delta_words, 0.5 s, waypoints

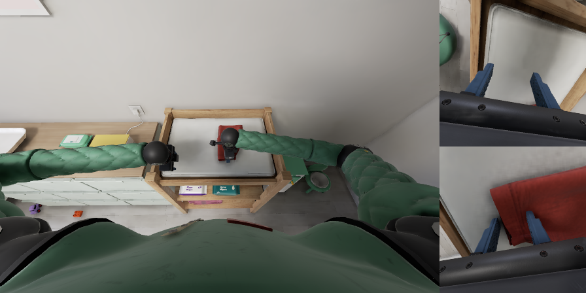R 47 740 422, 0 100 8, -6 -8 99, 46. L -227 648 343, 0 94 34, -1 -34 94, 65. Base. Head 0 56. Camera 1658, 0 83 55, 100 0 0

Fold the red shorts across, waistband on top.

R left 1 down 2 away 6 tipaway 1 close 12 L right 0 B500500500
